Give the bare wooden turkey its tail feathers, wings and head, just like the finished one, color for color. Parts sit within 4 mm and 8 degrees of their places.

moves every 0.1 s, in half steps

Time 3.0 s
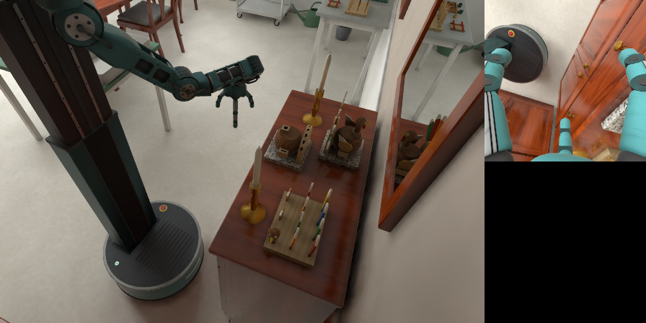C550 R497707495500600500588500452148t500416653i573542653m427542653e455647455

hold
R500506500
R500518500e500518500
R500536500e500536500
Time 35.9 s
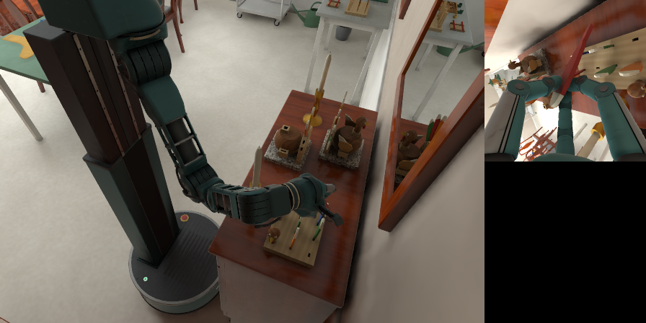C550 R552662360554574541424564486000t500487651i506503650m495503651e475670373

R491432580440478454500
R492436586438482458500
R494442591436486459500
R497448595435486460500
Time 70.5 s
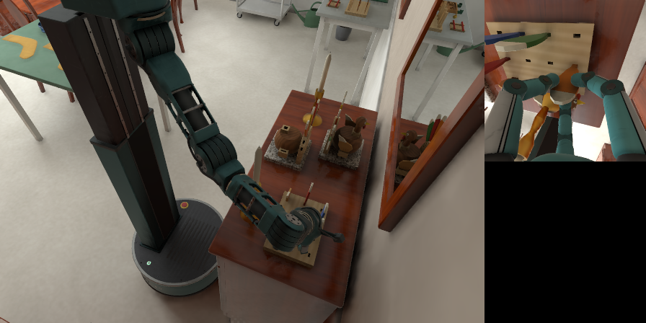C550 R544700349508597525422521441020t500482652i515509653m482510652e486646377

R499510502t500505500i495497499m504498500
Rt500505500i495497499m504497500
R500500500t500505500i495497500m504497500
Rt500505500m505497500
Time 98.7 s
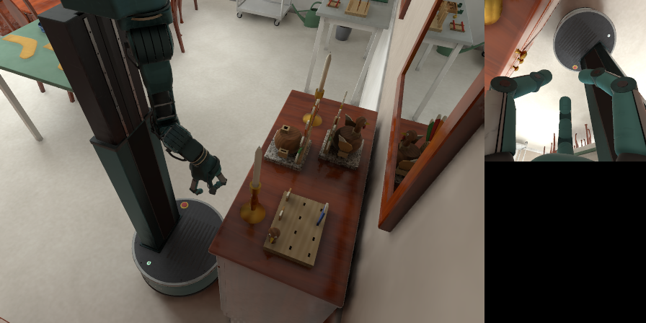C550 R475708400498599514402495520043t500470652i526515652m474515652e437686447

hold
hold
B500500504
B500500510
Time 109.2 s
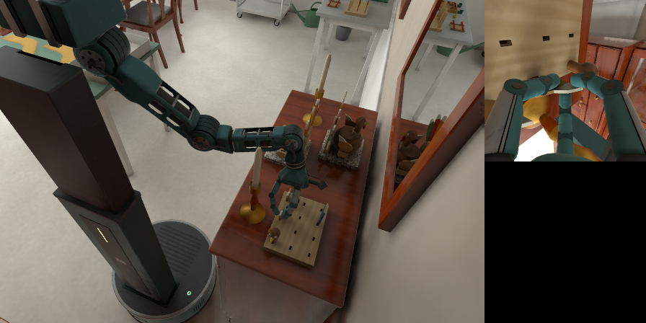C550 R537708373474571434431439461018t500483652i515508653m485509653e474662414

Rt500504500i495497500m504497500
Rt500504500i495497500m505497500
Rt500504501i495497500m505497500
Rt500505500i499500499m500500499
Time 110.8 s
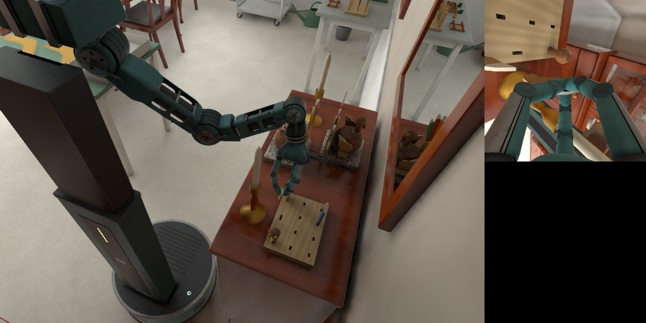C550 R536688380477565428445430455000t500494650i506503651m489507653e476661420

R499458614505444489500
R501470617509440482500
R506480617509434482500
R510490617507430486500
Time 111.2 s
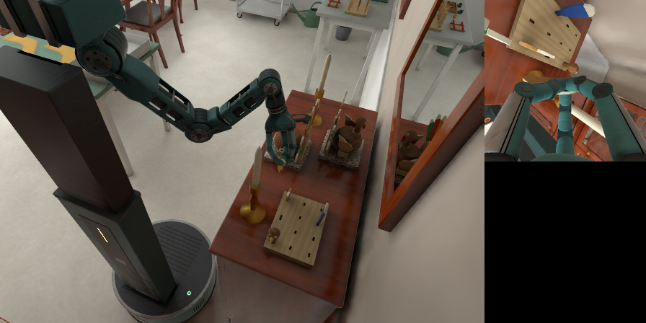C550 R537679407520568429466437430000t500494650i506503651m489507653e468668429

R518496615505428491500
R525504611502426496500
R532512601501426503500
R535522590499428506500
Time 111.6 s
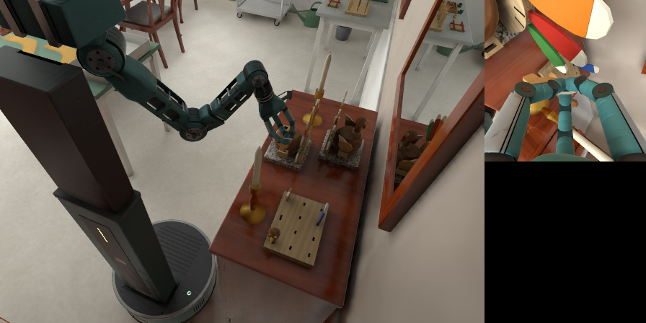C550 R543680430554568451505439421000t500494650i506503651m489507653e463671434

R535534567498438508500
R531544549498452508500
R519542525498472504500
R507532508
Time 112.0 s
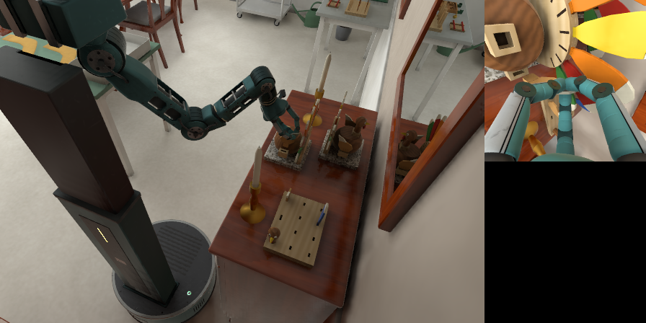C550 R549687442564570470533439428000t500494650i506503651m489507653e463671434

R500518500500498500500
R498506499
hold
hold
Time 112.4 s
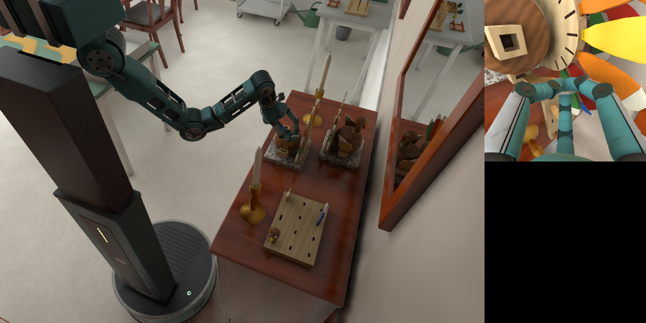C550 R550690442565570471535439429000t500494650i506503651m489507653e462672434

R496506500
R491510500
R491512500
R496512500
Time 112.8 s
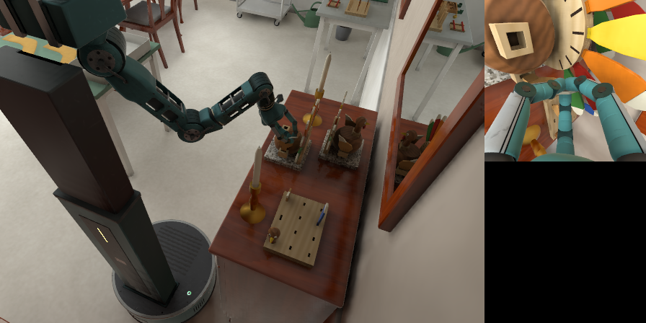C550 R548692442565570471535439429000t500494650i506503651m489507653e461673434

R498514499
R500514500
hold
hold
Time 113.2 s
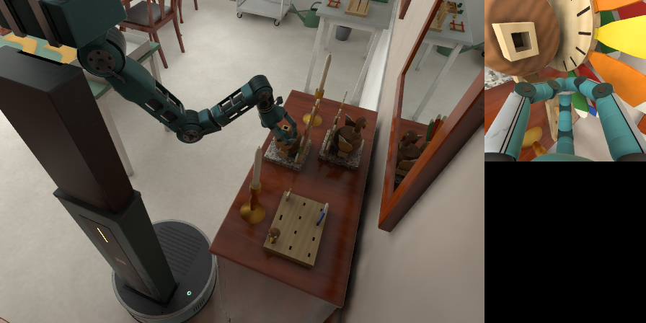C550 R548694442565570471535439429000t500494650i505503651m489507653e460673433

hold
R499512502
R501522503
R501524503
R503516504
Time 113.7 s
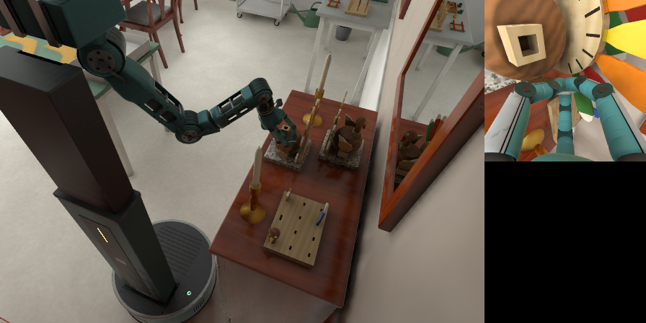C550 R549698442565570471535439429000t500494650i505503651m489507653e459674433

R501510503
hold
hold
Rt500513492i482490487m522488486
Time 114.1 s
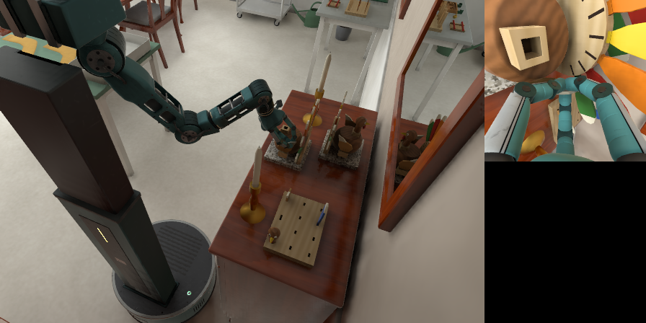C550 R549698442565570471535438429000t500494650i505503651m489507653e458674433

Rt500501500i499500500m501500500
R500506500t500499500i501500500m499500500
Rt500499500i501501500m499500500
Rt500498499i501501499m500500499
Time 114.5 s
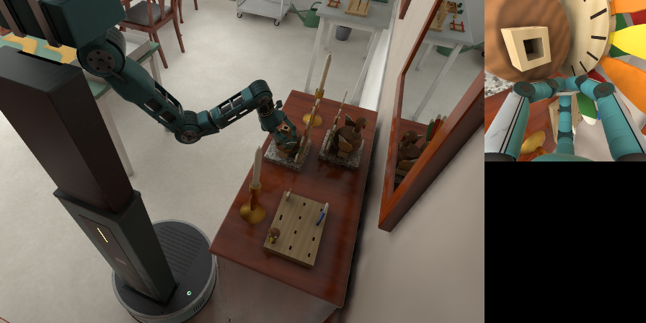C550 R549699443565570471535439429005t500492651i507504652m486508654e458674433

Rt500498499i502501499m499501499
Rt500490500i508505500m494503498
Rt500488501i510506501m494504498
Rt500491502m496502500
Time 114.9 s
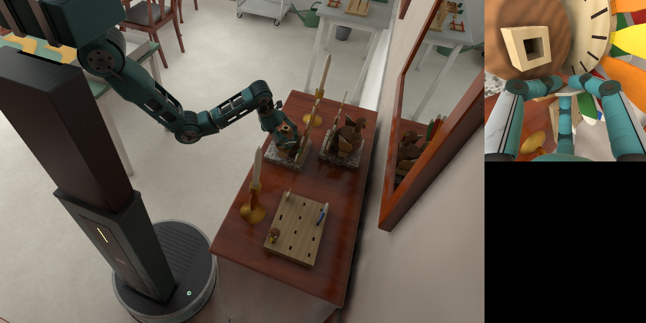C550 R549699442565570471535439429018t500485650i514508651m482510652e458674433

R499500502t500494502m500500501
Rt500495503
Rt500495502
hold
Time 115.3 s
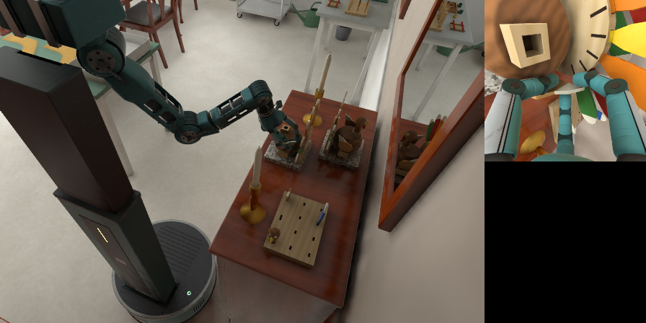C550 R549699442565570471535439429024t500481652i518510652m482511653e458674433

R498494504
R495480506t500496501
R491466509t500497501
R489464508t500500499
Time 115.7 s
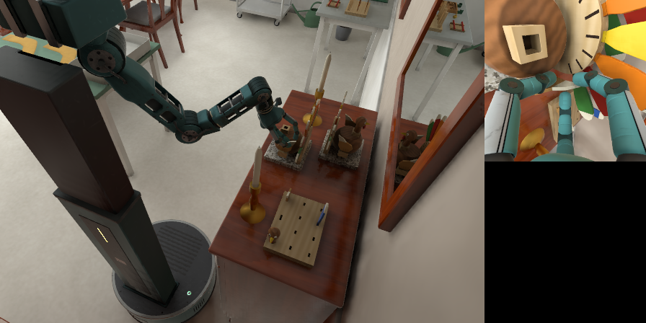C550 R548695443565570471535439429027t500477653i518510652m482510653e459674434

R489470504t500502499
R495484502
Rt500502500
hold
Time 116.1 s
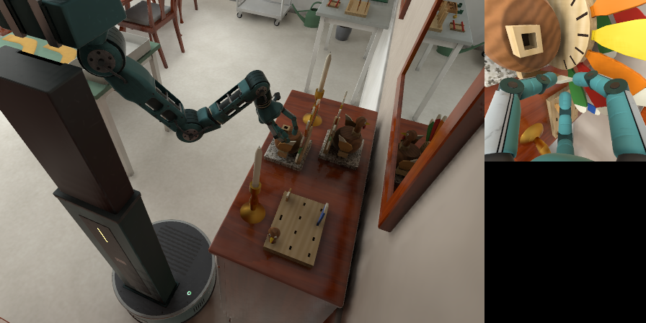C550 R546692444565570471535439429026t500479652i518511652m482510653e459673435

hold
hold
hold
hold
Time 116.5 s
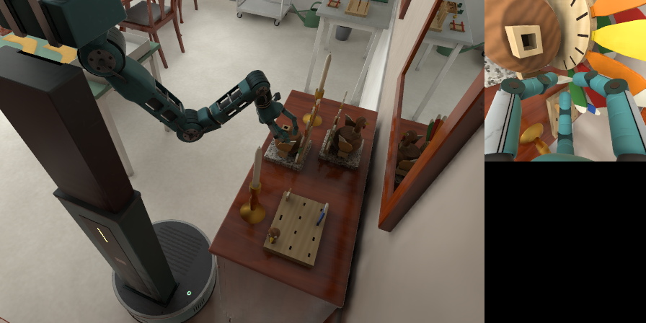C550 R546692444565570471535439429025t500479652i518511652m482510653e459673434

R490494488505510503500t500497500i503502501m497502500
R480488474513522505500t500491500i508504501m492505500
R471482456521538508500i507504500
R467476441527550509500
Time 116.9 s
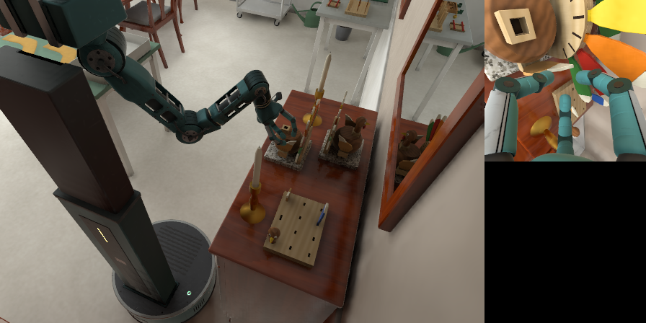C550 R543690441560573469528444422035t500474653i522513653m478513653e459674432

R470474427528562507500
R475476416528568507500
R484478411526570506500
R491482408524570505500
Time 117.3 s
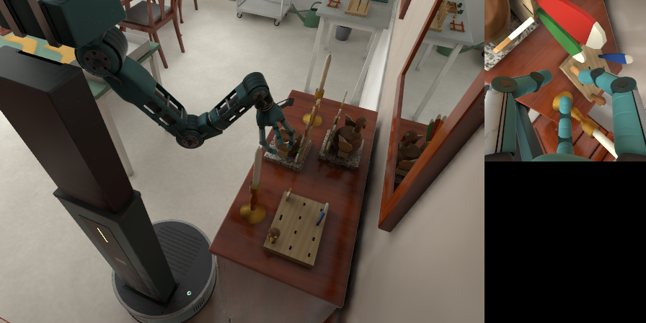C550 R537685422538584462487464408043t500470652i525515652m474515653e462672426

R500490408521572506500
R506498409521572508500
R518514415517572511500
R528532422512570513500
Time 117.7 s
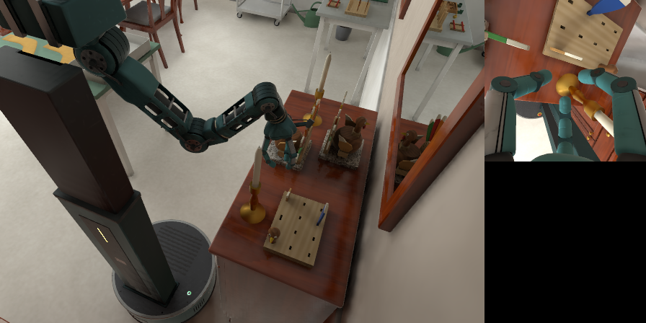C550 R536684406516591462448475418043t500470652i526515652m474515653e468668418

R539556441505558516500
R541572463500542518500
R532568480499526515500
R522550491500512509500
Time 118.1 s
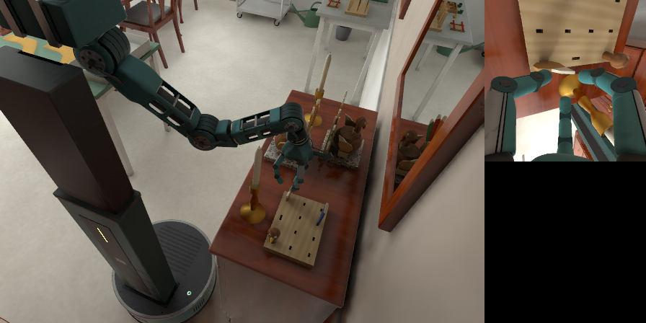C550 R543696394489593464424469443043t500470652i526515652m474515653e476661414

R510528498500504504500
hold
hold
hold
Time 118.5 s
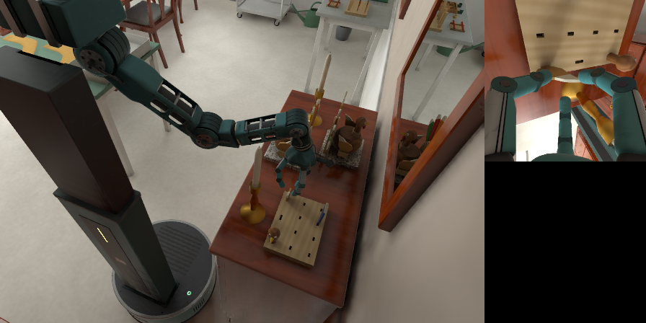C550 R545701394485592465423467445043t500470652i526515652m474515653e477659414

hold
hold
R501510498t500505500i496498500m505497500
R500520496499498497500
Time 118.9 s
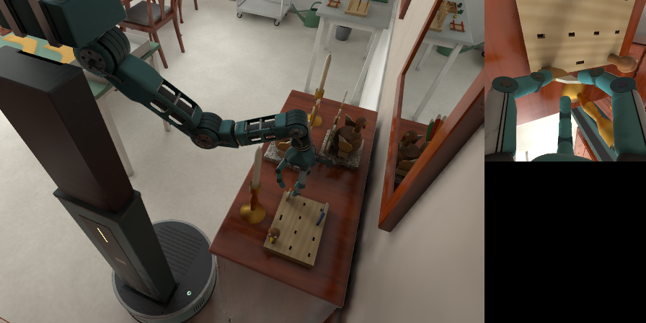C550 R545702394485592464423467445039t500473653i524514652m476514653e477659414

R498524495t500505500i496498500m505497499
R500524496t500505500i496498500m505497499
R499522497t500505500i496498500m505497500
R499522497t500505500i496498500
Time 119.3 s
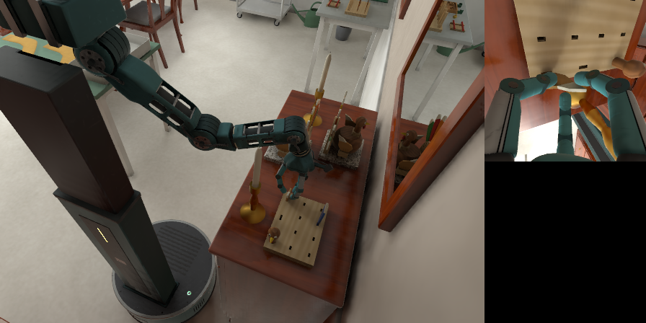C550 R545707393486592464423467445026t500479652i520511652m482511653e475661414

R499516497t500505500i496498500m504498500
R499512497t500505500i496498500m505497500
Rt500505500i496498500m505497500
Rt500505500i496498500m505497500
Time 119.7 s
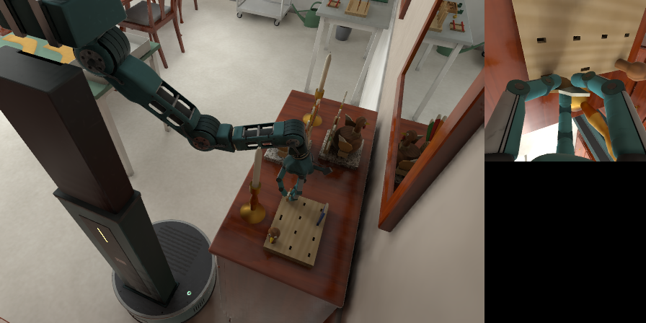C550 R545709392486592464423467445017t500485653i516509652m486508653e475661414

Rt500505500i496498500m505497500
Rt500505500i496498500m505497500
Rt500500499i496497500m501500499
Ri495497500
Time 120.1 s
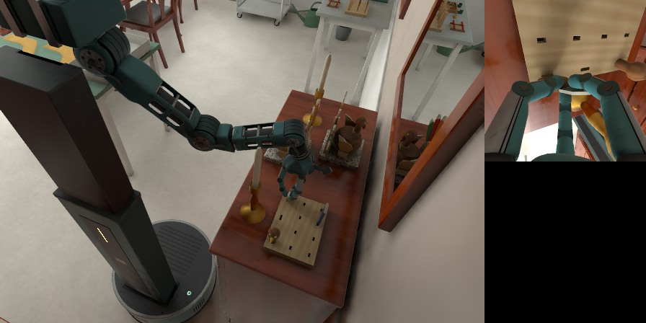C550 R545709392487592464423467445010t500488653i512507653m488507654e475661414

Rt500499499i495497499
Ri495497499
R500498500t500505498i492495495m509495495
R500488500t500516491i479488485m523487485
